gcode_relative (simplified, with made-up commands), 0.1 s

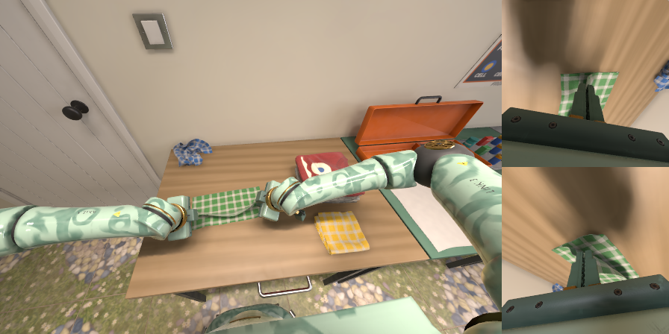R 448 -85 819, 44 25 -86, -86 40 -32, 2. L 428 147 824, 44 -8 -89, 90 3 44, 2. Base. Head -8 48. Camera 155 -11 1346, 66 -9 -74, -14 -99 0

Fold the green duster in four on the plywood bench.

T1 G91 G1 X-1.4 Y0.2 Z-0.8 A-0.1 B-0.5 C0.0 S0.4
T2 G91 G1 X-1.3 Y0.2 Z-1.3 A0.0 B-0.2 C0.0 S0.0
